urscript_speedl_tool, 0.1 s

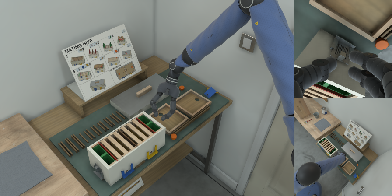R 60 1053 1054, -30 88 -38, 92 16 -35, 19, tips 0 -22 177, 15 20 178, -15 20 178. Base. Camera 1189, -1 66 75, 100 1 0

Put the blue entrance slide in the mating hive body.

speedl(in_tool([0.092, 0.059, -0.038, -0.24, 0.00, -0.51]), a=5)
rq_move(172)
set_thumb([0.000, -0.067, 0.000])
set_index([0.000, 0.058, 0.001])
set_middle([0.000, 0.064, 0.000])
set_base([0.000, 0.000, 0.00])
